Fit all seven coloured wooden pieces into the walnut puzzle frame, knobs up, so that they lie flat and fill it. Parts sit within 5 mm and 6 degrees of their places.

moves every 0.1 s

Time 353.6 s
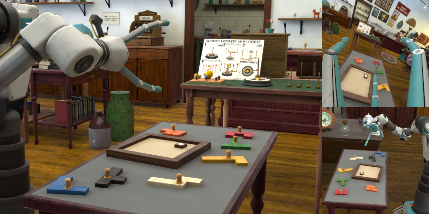C511 R489519536546507589588509453175t500404700i583548700m417548700e375556463

R499499502
B502505504
B508516515
R501499503 B515531528
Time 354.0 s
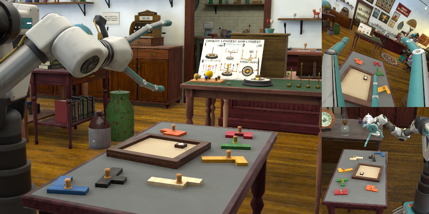C511 R492519541544506590589509456175t500404700i583548700m417548700e378556465

B520543538
B521549541
B520544538
B515532529
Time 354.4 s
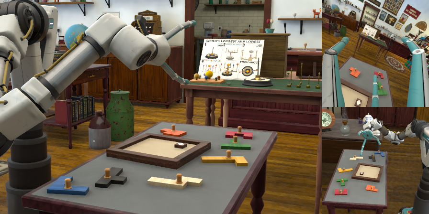C511 R508519571534507594593509465175t500404700i583548700m417548700e404556482

B508515515
hold
hold
hold
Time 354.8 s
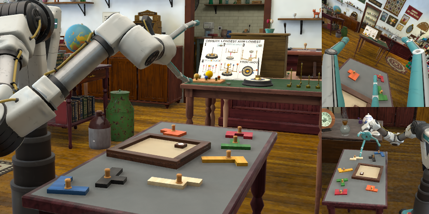C511 R510518577532507594594509467175t500404700i583548700m417548700e409557486

hold
hold
hold
hold
